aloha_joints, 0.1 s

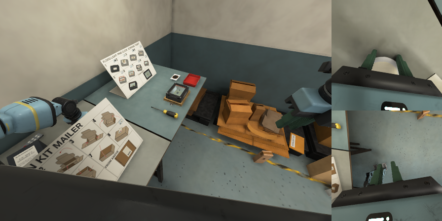R joints 92 66 -56 128 92 -106 59, 378 -304 1137, 18 1 -98, 1 -100 -1, 24. L joints 78 63 -91 70 82 -55 23, 495 538 816, 17 5 -99, 22 -98 -1, 55. Torso joints 494. Base. Head 8 47. Camera 124 11 1418, 68 9 -73, 13 -99 0
[1.358, 1.099, -1.595, 1.220, 1.436, -0.952, 0.401, 0.50, 1.605, 1.144, -0.971, 2.227, 1.605, -1.853, 1.038, 0.22, 0.494, 0.000, 0.000, 0.000, 0.133, 0.817]

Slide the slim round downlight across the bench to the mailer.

[1.370, 1.169, -1.644, 1.341, 1.431, -0.946, 0.449, 0.50, 1.603, 1.144, -0.973, 2.226, 1.603, -1.852, 1.037, 0.22, 0.495, 0.000, 0.000, 0.000, 0.134, 0.817]
